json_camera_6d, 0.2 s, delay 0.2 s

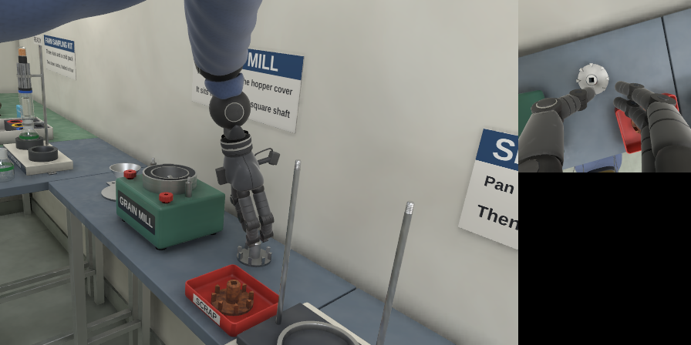R -15 120 890, 15 91 39, 38 31 -87, 33, tips 0 -28 177, 15 27 178, -15 27 178. Base. Camera 482, 9 -95 -31
{"arm": {"position": [-0.015, 0.120, 0.890], "rotation": [0.912, -0.278, 0.302, 0.383, 0.313, -0.869], "gripper": 0.033, "thumb": [0.000, -0.028, 0.177], "index": [0.015, 0.027, 0.178], "middle": [-0.015, 0.027, 0.178]}, "base": [0.000, 0.000, 0.000]}

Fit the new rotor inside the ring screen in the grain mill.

{"arm": {"position": [-0.009, 0.118, 0.928], "rotation": [0.899, -0.299, 0.320, 0.411, 0.322, -0.853], "gripper": 0.033, "thumb": [0.000, -0.028, 0.177], "index": [0.015, 0.026, 0.178], "middle": [-0.015, 0.027, 0.178]}, "base": [0.000, 0.000, 0.000]}
